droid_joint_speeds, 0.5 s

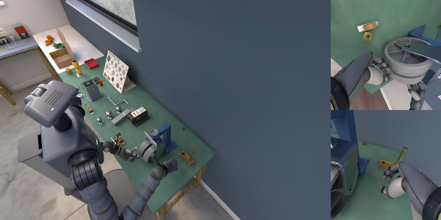R joints -5 34 -9 118 34 -60 31, 463 -216 105, 4 37 -93, 100 -3 3, 16, tips 16 32 122, 23 63 124, 6 64 124, -10 40 65, -22 39 58. L joints -41 -6 -30 120 2 -34 131, 310 -64 98, 64 -77 0, -20 -16 97, 3, tips 15 -38 124, 23 -56 126, 6 -56 125, -10 -40 66, -21 -39 60. Torso joints 798. Base. Camera 235 -603 1178, 32 57 -76, 86 -50 -2

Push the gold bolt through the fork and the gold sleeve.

[-0.18, 0.04, -0.15, 0.03, -0.64, 0.67, -0.45, 0.71, 0.000, 0.000, 0.000, 0.000, 0.000, 0.000, 0.000, 0.000, 0.000, 0.000, 0.000, 0.000, 0.000, 0.000, 0.000, 0.00, 0.00, 0.00, 0.00, 0.00, 0.00, 0.00, 0.97, 0.000, 0.000, 0.000, 0.000, 0.000, 0.000, 0.000, 0.000, 0.000, 0.000, 0.000, 0.000, 0.000, 0.000, 0.000, 0.000, 0.000, 0.000, 0.000]
